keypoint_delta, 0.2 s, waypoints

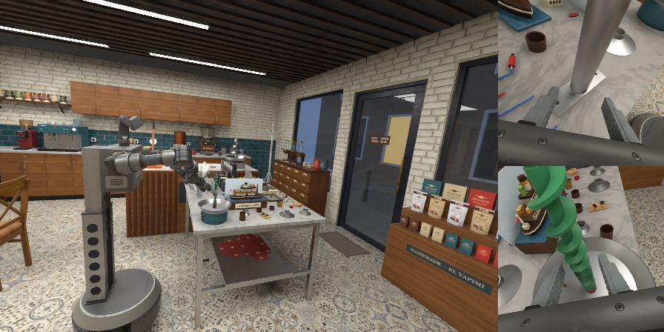R -223 457 1500, 69 58 43, 53 0 -85, 50. L -518 603 2080, 69 58 -44, -54 0 -84, 64. Base. Camera 678, 1 16 99, 100 -7 0

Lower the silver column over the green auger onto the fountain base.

R497499498499500500499500500 L523506485499501501499500501 B500500500
